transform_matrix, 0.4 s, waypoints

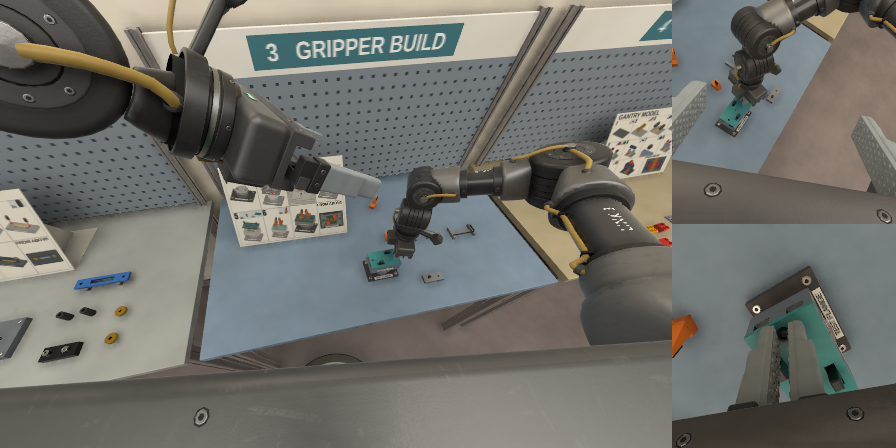R 469 -225 960, 0 0 -100, -99 16 0, 9. L 335 -17 1449, 32 -74 -59, -88 -47 12, 110. Base. Camera 124 -5 1612, 59 -4 -80, -6 -100 0
right matrix: -0.160 -0.987 -0.001 0.469 -0.987 0.160 -0.005 -0.225 0.005 0.000 -1.000 0.960; gripper: 0.009
left matrix: 0.361 -0.877 0.319 0.335 -0.478 -0.467 -0.744 -0.017 0.801 0.116 -0.588 1.449; gripper: 0.110
base: 0.000 0.000 0.000

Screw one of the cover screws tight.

right matrix: -0.711 -0.703 -0.003 0.469 -0.703 0.711 -0.003 -0.225 0.004 0.000 -1.000 0.960; gripper: 0.000
left matrix: 0.360 -0.877 0.319 0.335 -0.478 -0.467 -0.744 -0.017 0.801 0.116 -0.587 1.449
